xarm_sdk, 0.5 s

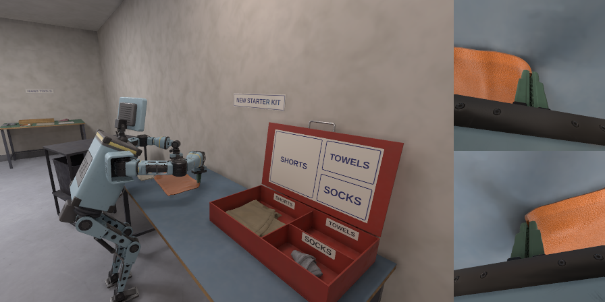R 607 -218 868, -5 2 -100, -100 0 5, 2. L 612 215 868, -4 -3 -100, 100 -1 -4, 2. Base. Camera -195 -1688 1561, 57 78 -26, 81 -59 1
right.set_servo_cartesian([606.6, -218.3, 867.5, 177.1, 1.0, -90.0])
right.set_gripper_position(19)
left.set_servo_cartesian([612.0, 214.9, 868.4, -177.8, 1.8, 89.6])
left.set_gripper_position(19)
base.move(0.0, 0.0, 0.0)

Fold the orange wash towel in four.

right.set_servo_cartesian([578.2, -218.2, 930.2, 180.2, 3.0, -89.8])
right.set_gripper_position(0)
left.set_servo_cartesian([582.1, 214.8, 930.9, -180.5, 3.7, 89.4])
left.set_gripper_position(0)
base.move(0.1, 0.0, 0.0)
